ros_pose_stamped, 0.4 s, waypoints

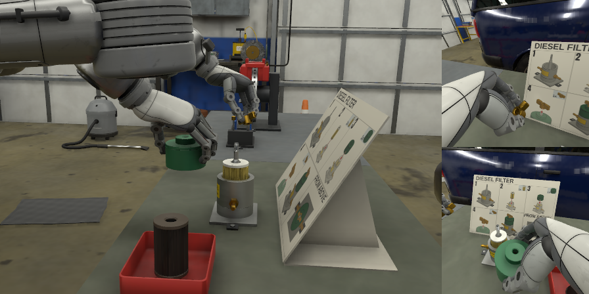R 504 182 167, 12 50 -86, 97 -24 0, 72, tips 12 8 134, 25 95 136, 6 97 135, -11 92 132. L 649 419 190, 25 -42 -87, -86 -51 0, 12, tips 16 -34 134, 25 -63 135, 7 -61 136, -11 -56 131. Camera 539 -666 376, 4 97 -24, 100 -4 2
right_pose: {position: {x: 0.5044, y: 0.1817, z: 0.1667}, orientation: {x: -0.759, y: -0.594, z: -0.210, w: 0.164}}
right_gripper: {position: 0.0720}
right_thumb: {thumb_x: 0.0115, thumb_y: 0.0076, thumb_z: 0.1339}
right_index: {index_x: 0.0253, index_y: 0.0948, index_z: 0.1355}
right_middle: {middle_x: 0.0065, middle_y: 0.0966, middle_z: 0.1353}
right_ring: {ring_x: -0.0110, ring_y: 0.0919, ring_z: 0.1316}
left_pose: {position: {x: 0.6486, y: 0.4193, z: 0.1899}, orientation: {x: 0.842, y: -0.478, z: 0.218, w: 0.126}}
left_gripper: {position: 0.0120}
left_thumb: {thumb_x: 0.0158, thumb_y: -0.0338, thumb_z: 0.1339}
left_index: {index_x: 0.0253, index_y: -0.0628, index_z: 0.1353}
left_middle: {middle_x: 0.0066, middle_y: -0.0613, middle_z: 0.1355}
left_ring: {ring_x: -0.0111, ring_y: -0.0564, ring_z: 0.1315}

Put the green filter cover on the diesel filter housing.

right_pose: {position: {x: 0.5793, y: 0.2226, z: 0.2116}, orientation: {x: -0.769, y: -0.581, z: -0.215, w: 0.160}}
right_gripper: {position: 0.0574}
right_thumb: {thumb_x: 0.0126, thumb_y: 0.0386, thumb_z: 0.1299}
right_index: {index_x: 0.0239, index_y: 0.0776, index_z: 0.1346}
right_middle: {middle_x: 0.0064, middle_y: 0.0853, middle_z: 0.1343}
right_ring: {ring_x: -0.0108, ring_y: 0.0880, ring_z: 0.1314}
left_pose: {position: {x: 0.6487, y: 0.4194, z: 0.1899}, orientation: {x: 0.842, y: -0.478, z: 0.218, w: 0.126}}
left_gripper: {position: 0.0005}
left_thumb: {thumb_x: 0.0108, thumb_y: -0.0572, thumb_z: 0.1254}
left_index: {index_x: 0.0218, index_y: -0.0472, index_z: 0.1294}
left_middle: {middle_x: 0.0062, middle_y: -0.0525, middle_z: 0.1315}
left_ring: {ring_x: -0.0111, ring_y: -0.0563, ring_z: 0.1314}
